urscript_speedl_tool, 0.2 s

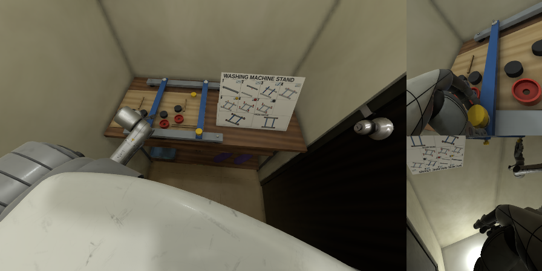R 281 527 -151, 49 -82 28, -60 -9 80, 104, tips 9 -10 133, 25 112 135, 7 113 135, -11 113 131. L -321 635 450, 1 100 1, 45 0 -89, 41, tips 14 -22 134, 25 -79 136, 6 -80 136, -11 -44 66. Base. Camera 719, 0 85 53, 100 0 0

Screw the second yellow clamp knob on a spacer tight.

speedl(in_tool([0.003, 0.000, 0.001, 0.00, 0.00, 0.00]), a=5) # right
rq_move(0) # right
set_thumb([0.000, 0.000, 0.000]) # right
set_index([0.000, 0.000, 0.000]) # right
set_middle([0.000, 0.000, 0.000]) # right
set_ring([0.000, 0.000, 0.000]) # right
speedl(in_tool([-0.002, 0.002, -0.001, 0.00, 0.00, -1.50]), a=5) # left
rq_move(161) # left
set_thumb([0.003, -0.007, 0.000]) # left
set_index([0.003, 0.005, 0.000]) # left
set_middle([0.000, 0.010, 0.000]) # left
set_ring([0.000, 0.000, 0.007]) # left
set_base([0.000, 0.000, 0.00])
